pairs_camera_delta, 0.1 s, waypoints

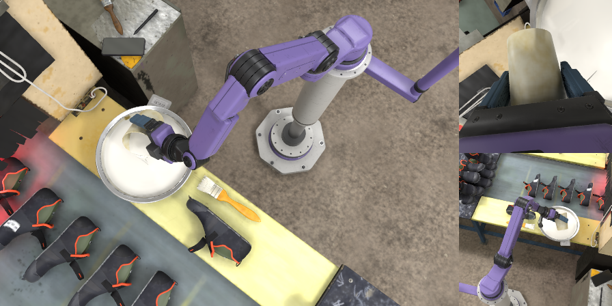R -231 -55 974, -71 -30 63, 27 72 64, 83. Camera 1108, -1 -23 -97

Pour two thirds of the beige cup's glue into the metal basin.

position x=-3 y=+1 z=+0 rotation rx=+3.7 ry=+1.5 rz=-3.2 grip=-7
